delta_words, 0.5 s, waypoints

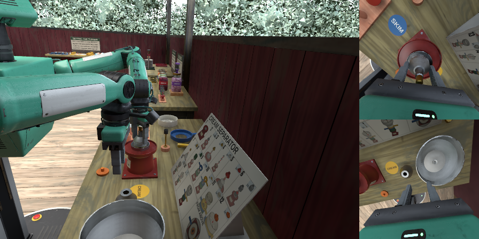R -143 326 482, 0 100 -1, 6 -1 -100, 41. L -140 399 781, 0 100 0, 75 1 -66, 55. Base. Camera 537, 2 37 93, 100 -6 0

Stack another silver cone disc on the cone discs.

R away 1 tipaway 0 L up 11 away 1 tipaway 0 open 15 B500500500
